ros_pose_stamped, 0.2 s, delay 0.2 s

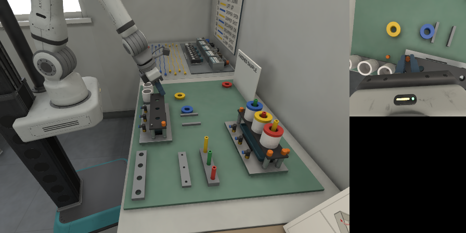R 431 -126 915, 36 2 -93, 5 -100 0, 13. Base. Camera 260 -814 1302, 25 76 -59, 94 -33 -3
pose: {position: {x: 0.4308, y: -0.1265, z: 0.9150}, orientation: {x: -0.983, y: -0.026, z: -0.181, w: 0.006}}
gripper: {position: 0.0126}
base: {forward: 0.0000, left: 0.0000, turn_left: 0.000}

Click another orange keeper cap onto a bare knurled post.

pose: {position: {x: 0.4308, y: -0.1265, z: 0.9148}, orientation: {x: -0.983, y: -0.027, z: -0.181, w: 0.006}}
gripper: {position: 0.0276}
